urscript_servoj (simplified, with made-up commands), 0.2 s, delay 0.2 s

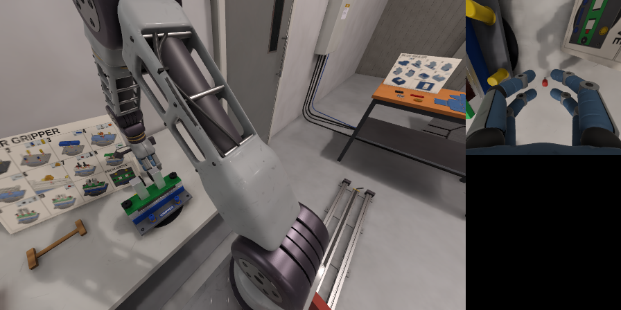R joints -2 37 102 0 42 2, 831 21 72, -2 0 -100, 100 1 -2, 24, tips 18 -20 147, 18 20 146, -18 20 146, -18 -20 147. Torso joints 435. Base. Camera 258 129 564, 51 -54 -66, -73 -69 0
servoj([-0.0392, 0.6452, 1.7760, -0.0045, 0.7377, 0.0283])
rq_move(207)
set_thumb([0.018, -0.020, 0.147])
set_index([0.018, 0.020, 0.146])
set_middle([-0.018, 0.020, 0.146])
set_ring([-0.018, -0.020, 0.147])
set_torso([0.435])
set_base([0.000, 0.000, 0.0000])

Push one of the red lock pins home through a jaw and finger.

servoj([-0.0391, 0.6638, 1.7782, -0.0050, 0.7103, 0.0288])
rq_move(206)
set_thumb([0.018, -0.019, 0.146])
set_index([0.018, 0.020, 0.147])
set_middle([-0.018, 0.020, 0.147])
